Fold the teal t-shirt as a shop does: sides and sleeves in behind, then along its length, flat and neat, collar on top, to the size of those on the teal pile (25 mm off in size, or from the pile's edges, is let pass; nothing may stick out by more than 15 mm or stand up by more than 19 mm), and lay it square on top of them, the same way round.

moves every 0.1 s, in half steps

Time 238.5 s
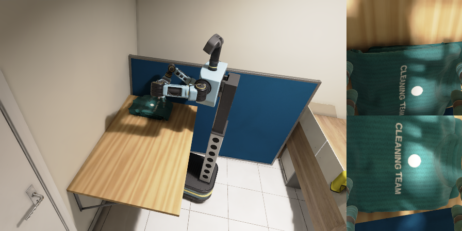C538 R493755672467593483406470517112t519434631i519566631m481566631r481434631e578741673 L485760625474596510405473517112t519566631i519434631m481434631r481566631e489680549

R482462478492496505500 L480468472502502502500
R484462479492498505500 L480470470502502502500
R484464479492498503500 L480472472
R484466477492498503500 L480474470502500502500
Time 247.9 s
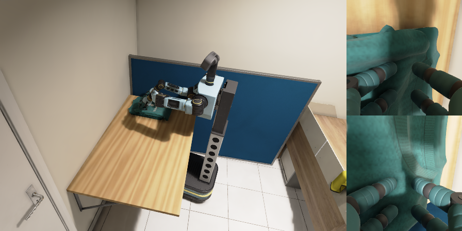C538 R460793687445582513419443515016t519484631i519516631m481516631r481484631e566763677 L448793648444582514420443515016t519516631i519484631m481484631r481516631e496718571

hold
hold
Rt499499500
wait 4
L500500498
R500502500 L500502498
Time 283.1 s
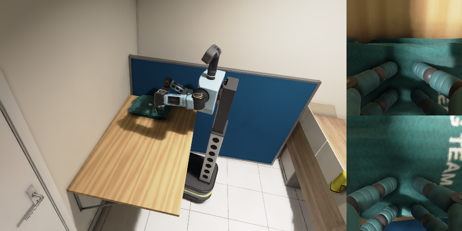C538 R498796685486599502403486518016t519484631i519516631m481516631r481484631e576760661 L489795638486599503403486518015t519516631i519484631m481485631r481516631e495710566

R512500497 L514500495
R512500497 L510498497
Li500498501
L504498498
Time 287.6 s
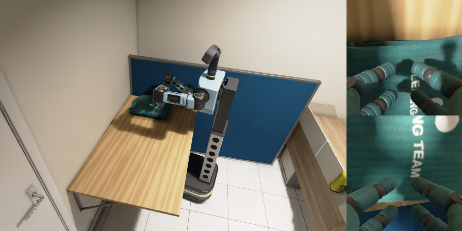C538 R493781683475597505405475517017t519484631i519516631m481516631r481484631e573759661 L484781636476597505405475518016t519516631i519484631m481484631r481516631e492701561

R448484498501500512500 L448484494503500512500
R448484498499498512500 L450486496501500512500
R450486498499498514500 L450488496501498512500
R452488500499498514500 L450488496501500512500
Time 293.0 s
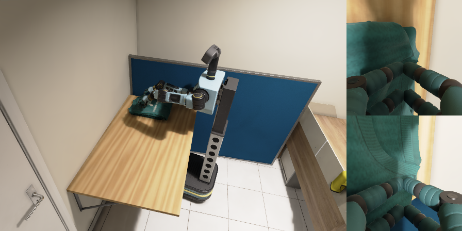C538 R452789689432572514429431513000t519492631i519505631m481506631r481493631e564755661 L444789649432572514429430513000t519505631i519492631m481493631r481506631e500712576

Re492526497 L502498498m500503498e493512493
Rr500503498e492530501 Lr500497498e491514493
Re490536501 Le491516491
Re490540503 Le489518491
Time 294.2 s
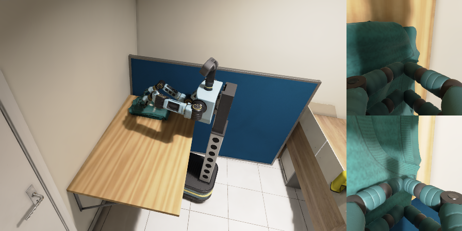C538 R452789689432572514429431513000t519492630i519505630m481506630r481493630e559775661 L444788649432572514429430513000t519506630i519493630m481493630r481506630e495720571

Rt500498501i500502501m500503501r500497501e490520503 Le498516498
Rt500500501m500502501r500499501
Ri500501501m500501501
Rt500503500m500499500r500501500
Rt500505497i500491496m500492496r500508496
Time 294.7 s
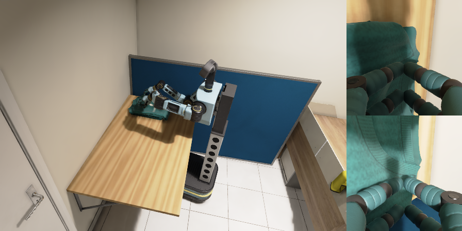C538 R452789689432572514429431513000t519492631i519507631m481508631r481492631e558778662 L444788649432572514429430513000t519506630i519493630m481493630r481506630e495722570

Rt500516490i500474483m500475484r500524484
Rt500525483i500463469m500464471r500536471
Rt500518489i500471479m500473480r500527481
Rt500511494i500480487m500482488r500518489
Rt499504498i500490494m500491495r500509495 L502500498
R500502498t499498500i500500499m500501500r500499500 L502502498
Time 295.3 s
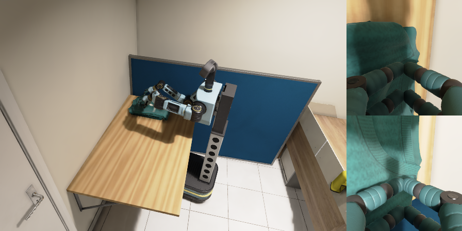C538 R452789689432572514429431513000t519493629i519505630m481506629r481494629e558778662 L444789649432572514429430513000t519506630i519493630m481493630r481506630e495722570

R500506498t500497500i500501499m500501500r500498500 L502506498
R500510498t500498500m500501500 L500510500
R502512498 L500514500
R502514500t500512495i500482490m500483490r500517490 L502516498
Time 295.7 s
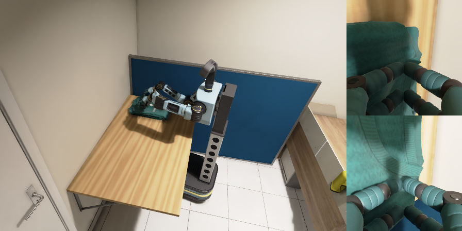C538 R452791689432572514429431513000t519491629i519506629m481507629r481492629e559778661 L444791649432572514429430513000t519506630i519493630m481493630r481506630e495723571

R500516500t500522486i500469476m500469476r500531476 L502516498
R500518500t500525483i500465470m500466470r500534470 L502516498
R500518498t500518488i500473479m500474479r500526480 L500518498
R500518498t500512493i500481487m500482487r500518488 L500518498i500503499
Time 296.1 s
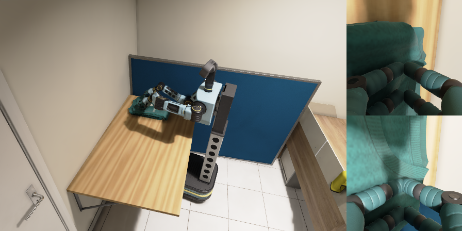C538 R452794689432572514429431513000t519494628i519503628m481505628r481495627e559778661 L444794649432572514429430513000t519506630i519493630m481493630r481506630e495725571

R500518498t500515492i500477484m500478485r500522485 L500518498
R502516498t500524484i500466471m500467472r500533472 L500516498t500496499i500504499m500504499r500496499
R502514500m500466472r500534472 L500516498t500485492i500521488m500521488r500479488
R500512500t500525484m500465472r500534473 L500512498t500475484i500535474m500534475r500466474
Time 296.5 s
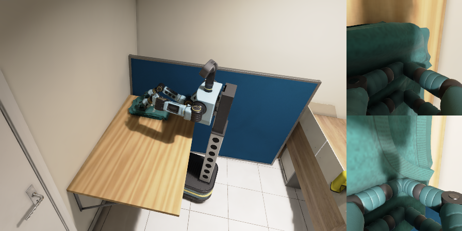C538 R452797689432572514429431513000t519494628i519503628m481505627r481495627e560779661 L444797649432572514429430513000t519504630i519494630m481494630r481505630e495727572

R500510500i500465471 L502510498t500471479i500539466m500539467r500461466
Rr500534473 Lt500472481i500539467m500538468r500462467
Rm500464472r500535473 L500506500
Rm500464471r500535472
Rt500525485i500464470 Lt500472481
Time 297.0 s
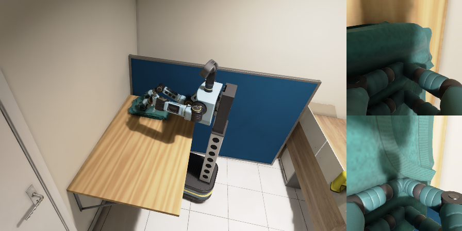C538 R452797689432572514429431513000t519494628i519503628m481505629r481495628e560779661 L444797649432572514429430513000t519503629i519494630m481495629r481504630e496727572

Rr500536471 Li500539467m500538468r500461467
Rt500526484i500463470m500463470
R498504500 L498504500
R496504500 L496504500
R492504501 L492504499
R490504501 L490504501
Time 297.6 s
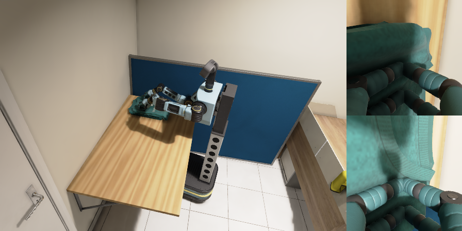C538 R451797689432572514429431513000t519494629i519504629m481505629r481496629e560779661 L444797649432572514429430513000t519503630i519494630m481495629r481504630e496728572

R488504501 L488504501
R488504501 L488504501
R486502503 L486504501
R484502503 L484504503
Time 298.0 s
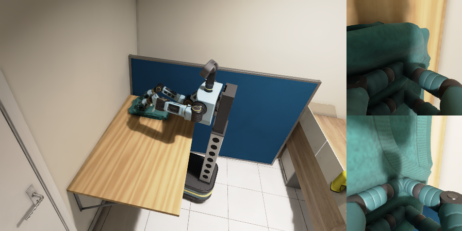C538 R450798690432572514429431513000t519494629i519504629m481505629r481495629e558777662 L442797649432572514429431513000t519503630i519494630m481495629r481504630e496728573

R484502503 L484504503
R486502501 L484502503
R486502501 L484502501
R486502501 L484502501i500540467
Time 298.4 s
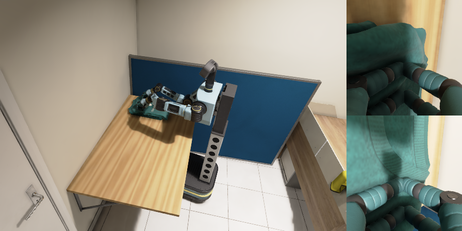C538 R447798690432572514429431513000t519494629i519503629m481505629r481495629e556776662 L439797650432572514429431513000t519503630i519494630m481495629r481504630e497729574

R486502503 L486502501
R486500503 L486502501t500472481
R486500501 L488502501
R488500501 L488502501
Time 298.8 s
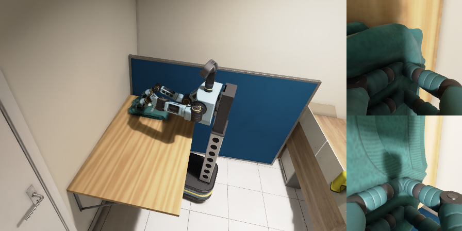C538 R445798691432572514429431513000t519494629i519503629m481505629r481495629e555774663 L437798650432572514429431513000t519503630i519494630m481495629r481504630e497730575

R490500499 L490502501
R492500501 L490502501
R494500499
hold
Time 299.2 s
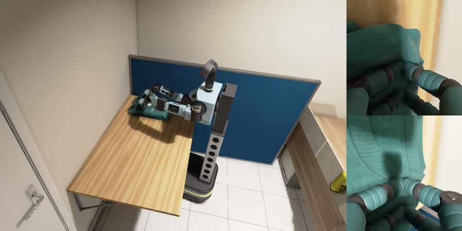C538 R443798691432572514429431513000t519494629i519503629m481504629r481495629e553773663 L436798651432572514429431513000t519503630i519494630m481495629r481504630e498731576

hold
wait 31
R500492500 L500492498
R500484500 L500484498
R500476500 L500476498
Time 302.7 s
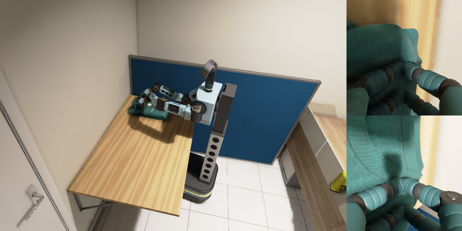C538 R443797691432572514429431513000t519494629i519503629m481504629r481495629e553773663 L435797651432572514429431513000t519503630i519494631m481495629r481504630e497730575

R502472498 L502472498
R504472496 L504470498
R506472497500500500500 L506472499500502498500
R506476499500500496500 L506478497500502496500
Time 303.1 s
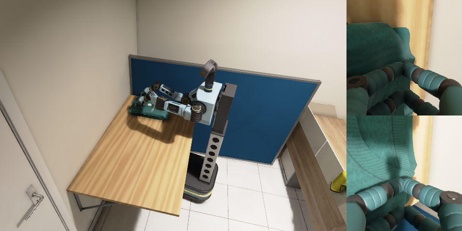C538 R444792691432572514429431513000t519494629i519503629m481504629r481495629e553773663 L436792651432572514429431513000t519502630i519494631m481495629r481504630e497727574

R508480499499500492500r500537470 L508484497499500492500
R510484499497500488500 L510486495499500488500t500476483i500538470m500535472r500464471
R512486497497500486500 L512486495497500486500t500482488i500531478m500528480r500471479
R516486497497500486500 L515486491497500486500t500488493i500523486m500520488r500479487
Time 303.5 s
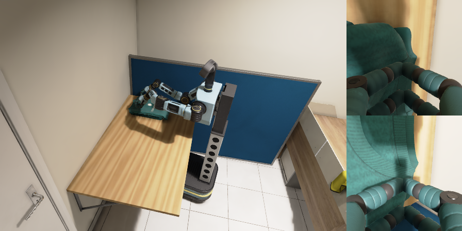C538 R445790691437577513424436514000t519494629i519503629m481505629r481496629e551771664 L437790650437577514424436514000t519503630i519493631m481495630r481505630e496725573

R518486496497500486500t500523485i500466472m500466472r500534473 L519486492497500486500t500494496i500514493m500511494r500488493
R520490496497500486500t500518489i500473480m500472480r500527481 L521488490497500484500t500500499i500503498m500501499r500498499
R522490496497500484500t500512494i500481488m500481488r500519488 L523490490497500484500t500501500i500502499m500500499r500500499
R522490498497500484500t500505497i500490494m500490494r500509494 L525492490497500484500
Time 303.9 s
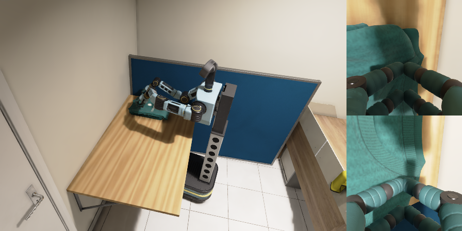C538 R449788690444582512419443515000t519494629i519504629m481505629r481495629e549769665 L441788649445582512419443515000t519506630i519493631m481493630r481506630e495724571

R522492496497500484500t500499500i500500499m500500499r500499499 L525494492497500484500
R522494496497500484500t500498501i500501500m500501500r500498500 L523494492497500484500t500499499
R522496496498500482500t500499500 L523496494497500484500r500498499
R522498496496500482500 L523498494497500484500
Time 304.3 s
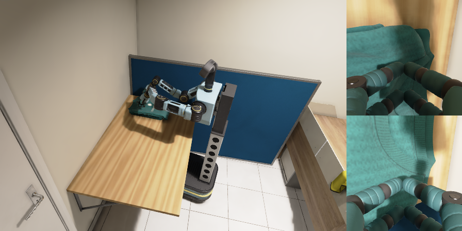C538 R452787690453588510414452515000t519491630i519506629m481507630r481492629e548767665 L445788648453588511414452516000t519506630i519493631m481493629r481507630e495723570

R522500496495500484500t500511494i500484491m500484491r500516491 L523500494497500484500
R523502494495500484500t500521487i500470477m500470477r500530478 L523502494498500482500
R523502494495500484500t500522485i500468473m500468473r500532474 L523504494497500484500t500502501i500499500m500498501r500501501
R523506494495500484500t500515491i500476482m500476483r500524483 L523506494497500484500
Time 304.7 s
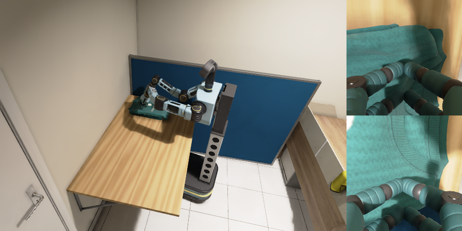C538 R456788689462592508409461517000t519494628i519503628m481504628r481495628e547766666 L449788647462592510410461516000t519507630i519492631m481492630r481507630e494723570

R522508496497500486500t500509495i500485490m500485490r500516490 L523508494497500484500t500501501i500500501m500499501
R518508498497500486500t500502499i500494496m500494496r500506496 L518508496499500484500t500499501m500500501r500499501
R516508497497500486500t500496502i500503501m500503501r500497501 L514508495499500486500t500498500i500502500m500501500
R512510497497498486500i500504501m500504501r500496501 L510510495499500486500t500499500i500500499m500498500r500501500
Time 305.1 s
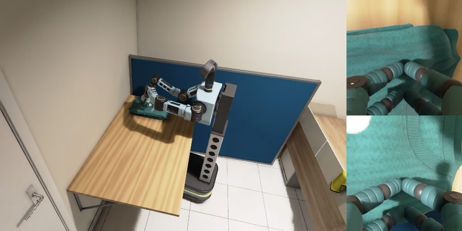C538 R459790689470595506406469517000t519491629i519505628m481507628r481493628e546764666 L452790646470595509406469517000t519507631i519492631m481491631r481507631e495725570

R508510497497498488500t500497501m500503501 L508512497499502488500t500490494i500517491m500515492r500484491
R506514499t500504498i500494497m500493497r500506497 L508516497t500480487i500531478m500530480r500469478
R504518498498500496500t500517491i500476485m500476485r500523486 L506518499498500496500t500478484i500534474m500533475r500467474
R504524498t500526484i500465472m500465472r500535473 L504522498t500485490i500525483m500524484r500476483
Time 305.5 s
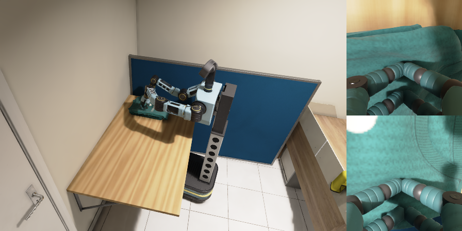C538 R460793688474596505405474517000t519493628i519503627m481505627r481494627e545763667 L452793646475597508405474517000t519504629i519495630m481494629r481504629e495726571

R504526498t500522486i500470475m500469475r500531476 L502526498t500492495i500516490m500515491r500485490
R504528498t500517491i500476484m500475484r500525484 L502526498t500498499i500506496m500505497r500495496
R502524498t500524484i500467472m500466472r500534473 L502524498t500501501i500501500m500499500r500500499
R502516498t500525484 Lt500490495i500516491m500516492r500484491
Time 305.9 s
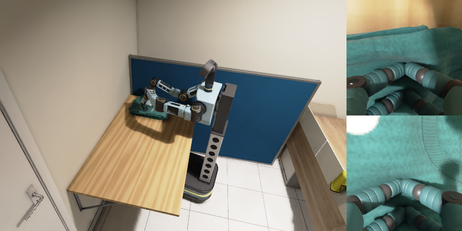C538 R460797688474597505405474517000t519493628i519503627m481505627r481495627e546765666 L452797646475597508405474517000t519507630i519495629m481493629r481506629e496729572

Ri500466473m500465472r500535473 Lt500479487i500530478m500530479r500469478
Rt500525485i500466472 L502504498t500473481i500536469m500536470r500463469
Rt500525485i500465472m500464472 Lt500474483i500536470m500536471
Rm500463471r500535472 Lt500474483r500464470
Rt500525484i500464471
Rm500463470
Rt500526484r500536471 Lt500473483i500536470m500536471r500463469
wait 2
Ri500463469
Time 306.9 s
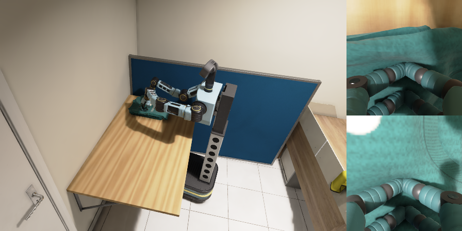C538 R460797688474596505405474517000t519494629i519503629m481505629r481496629e546765666 L453798646475597508405474517000t519505629i519496628m481495629r481504629e496729573

Rm500462469 Lr500463469
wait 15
R498504500 L498504498
R496504500 L496504500
R492504501500500502500 L492504499502500502500
R490504501 L490504501
R488504501 L488504501i500537470
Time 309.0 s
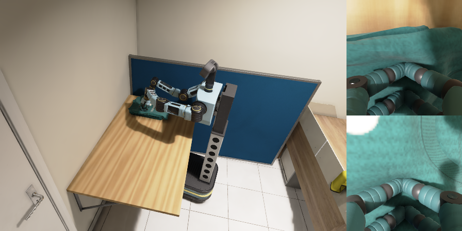C538 R460797689474596505405473517000t519494629i519503629m481505629r481496629e545764667 L452798646475596508405473517000t519505629i519496629m481495629r481504629e496729573

R488504501502500502500 L486504501500502504500
R486504501502500504500 L486504501
R486504503 L484504501502500504500
R486504503500500504500 L484504501502500504500
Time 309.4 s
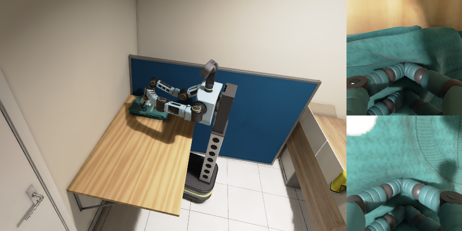C538 R458797689472596505406472517000t519494629i519503629m481505629r481495629e545763667 L450797647473596508406472518000t519505629i519496629m481495629r481504629e497730574

R486504503500500504500 L484504501i500537469
R486504501 L486504501
R486502501502500504500 L486504501502500504500
R488502501 L488504501
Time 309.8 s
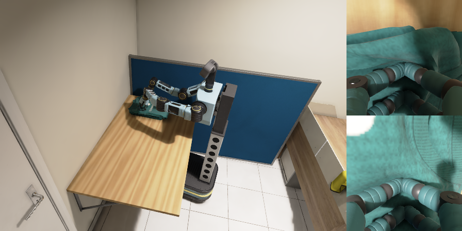C538 R455798689471595505406470517000t519494629i519503629m481505629r481495629e544761667 L448797647472595509406470517000t519505629i519496629m481495629r481504629e497730575

R488502501 L488504501
R490502501 L490504501
R490502501500500502500 L490504501500500502500
hold
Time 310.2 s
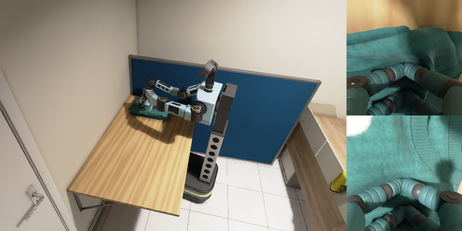C538 R454798690470595506406469517000t519494629i519503629m481505629r481495629e543760667 L446797647470595509406469517000t519505629i519496629m481495629r481504629e498730576

hold
hold
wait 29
R500496500 L500496498
R500488500 L500488498
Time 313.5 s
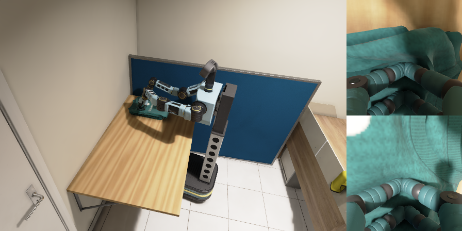C538 R453797690469595505406469517000t519494629i519503629m481505629r481495629e543760667 L446797647470595509407469517000t519505629i519496629m481495629r481504629e498730576

R500478500 L500480498
R500472498 L500474498
R502468498 L502468498
R502468496 L504468498
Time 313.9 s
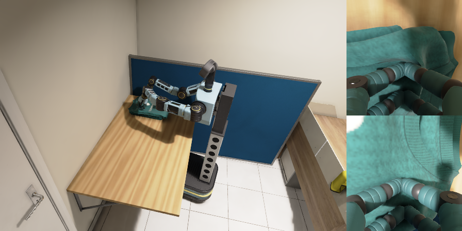C538 R453794690469595505406469517000t519494629i519503629m481504629r481495629e542759667 L445794647470595509407469517000t519505629i519496629m481495629r481504629e497728575

R502470498 L504470498
R502474498 L502476498
R502482498 L502482498
hold
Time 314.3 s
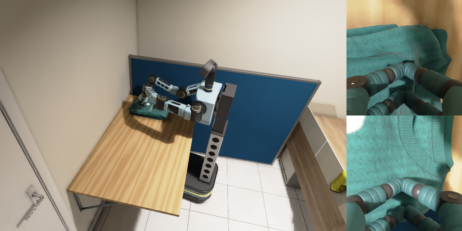C538 R453789690469595505407469517000t519494629i519503629m481504629r481495629e541758668 L445790648470595509407469517000t519505629i519496629m481495629r481504629e497726575

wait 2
Rt500524485i500467473m500466472r500534473 Lt500479487i500532477m500531478r500469477
Rt500519489i500473481m500473480r500527481 Lt500485491i500524484m500523485r500477484
R504496498500500502500t500512493i500480487m500479486r500520487 L504496494t500491496i500517490m500516491r500483490
R508492495t500484506i500511505m500510504r500490504 L507492491t500519506i500487505m500487505r500513505
